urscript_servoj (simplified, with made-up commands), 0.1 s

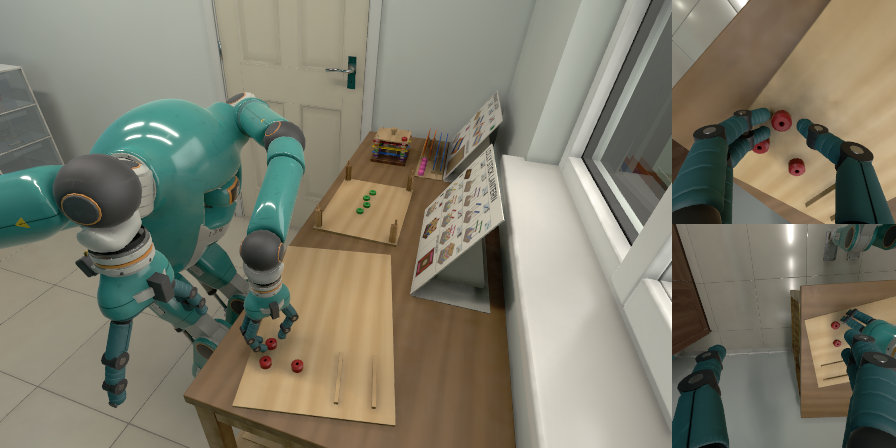R joints 116 122 -68 111 113 -104 -70, 365 -471 251, 0 0 -100, 0 100 0, 126, tips 0 -75 146, 12 74 147, -12 74 147. L joints 139 -9 -104 48 -58 71 128, 409 -265 33, 0 0 -100, 66 75 0, 29, tips 0 23 146, 12 -23 146, -12 -23 147. Torso joints 346. Base. Camera 675 -692 666, -24 78 -57, 95 31 3
right: servoj([2.0290, 2.1312, -1.1811, 1.9339, 1.9700, -1.8115, -1.2222])
right: rq_move(0)
right: set_thumb([0.000, -0.075, 0.146])
right: set_index([0.012, 0.074, 0.147])
right: set_middle([-0.012, 0.074, 0.147])
left: servoj([2.4253, -0.1554, -1.8104, 0.8381, -1.0147, 1.2449, 2.2285])
left: rq_move(197)
left: set_thumb([0.000, 0.023, 0.146])
left: set_index([0.012, -0.023, 0.146])
left: set_middle([-0.012, -0.023, 0.147])
set_torso([0.346])
set_base([0.000, 0.000, 0.0000])

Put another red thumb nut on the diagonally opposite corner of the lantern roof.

left: servoj([2.4124, -0.1636, -1.8186, 0.8354, -1.0221, 1.2325, 2.2320])
left: rq_move(215)
left: set_thumb([0.000, 0.019, 0.146])
left: set_index([0.012, -0.020, 0.147])
left: set_middle([-0.012, -0.018, 0.147])
